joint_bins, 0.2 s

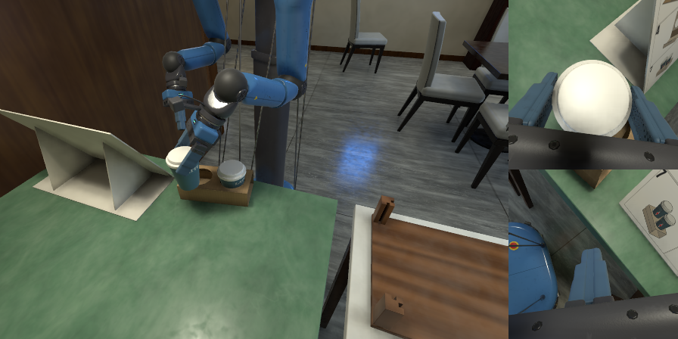R joints -20 -32 131 21 -67 110, 308 -53 107, 36 49 -79, 93 -13 34, 0. L joints 10 -15 130 23 -82 146, 451 194 171, 57 -30 -76, -47 -89 0, 82. Torso joints 738. Base. Camera 671 680 557, -54 -54 -65, -70 71 -2

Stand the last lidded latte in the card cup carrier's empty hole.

128 128 128 128 128 128 1 116 106 142 122 139 133 190 128 128 128 128
